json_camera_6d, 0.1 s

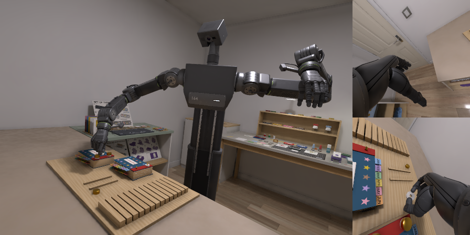R -351 173 858, -12 99 12, 8 13 -99, 8, tips 14 25 90, 15 54 91, 5 38 54, -9 36 48, -18 35 44. L 428 -46 608, -10 99 12, 29 -8 95, 81, tips 13 10 103, 18 -89 104, 3 -90 105, -11 -90 102, -24 -88 86. Base. Camera 400, 10 -99 -12
{"right": {"position": [-0.351, 0.173, 0.858], "rotation": [0.990, 0.105, 0.097, 0.083, 0.129, -0.988], "gripper": 0.008, "thumb": [0.014, 0.025, 0.090], "index": [0.015, 0.054, 0.091], "middle": [0.005, 0.038, 0.054], "ring": [-0.009, 0.036, 0.048], "little": [-0.018, 0.035, 0.044]}, "left": {"position": [0.428, -0.046, 0.608], "rotation": [-0.953, -0.132, 0.273, 0.285, -0.084, 0.955], "gripper": 0.081, "thumb": [0.013, 0.010, 0.103], "index": [0.018, -0.089, 0.104], "middle": [0.003, -0.090, 0.105], "ring": [-0.011, -0.090, 0.102], "little": [-0.024, -0.088, 0.086]}, "base": [0.000, 0.000, 0.000]}

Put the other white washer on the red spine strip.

{"right": {"position": [-0.273, 0.182, 0.842], "rotation": [0.903, 0.043, 0.428, 0.417, 0.153, -0.896], "gripper": 0.000, "thumb": [0.015, 0.029, 0.089], "index": [0.015, 0.050, 0.090], "middle": [0.005, 0.038, 0.054], "ring": [-0.009, 0.036, 0.048], "little": [-0.018, 0.034, 0.045]}, "left": {"position": [0.428, -0.046, 0.608], "rotation": [-0.953, -0.132, 0.273, 0.285, -0.084, 0.955], "gripper": 0.081, "thumb": [0.013, 0.010, 0.103], "index": [0.018, -0.089, 0.104], "middle": [0.003, -0.090, 0.105], "ring": [-0.011, -0.090, 0.102], "little": [-0.024, -0.088, 0.086]}, "base": [0.000, 0.000, 0.000]}
